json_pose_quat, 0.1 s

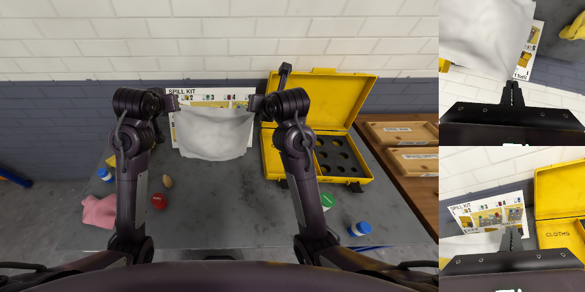R 589 -128 357, 79 10 -61, 1 -99 -15, 2. L 587 162 357, 78 -9 -62, -1 99 -15, 2. Base. Head 0 52. Camera 131 0 716, 62 0 -78, 0 -100 0
{"right": {"position": [0.589, -0.128, 0.357], "rotation": [0.068, -0.896, 0.029, -0.437], "gripper": 0.002}, "left": {"position": [0.587, 0.162, 0.357], "rotation": [0.431, -0.038, 0.899, -0.066], "gripper": 0.002}, "base": [0.000, 0.000, 0.000], "head": [0.000, 0.899]}

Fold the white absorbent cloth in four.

{"right": {"gripper": 0.003}, "left": {"rotation": [0.430, -0.037, 0.899, -0.067], "gripper": 0.004}}
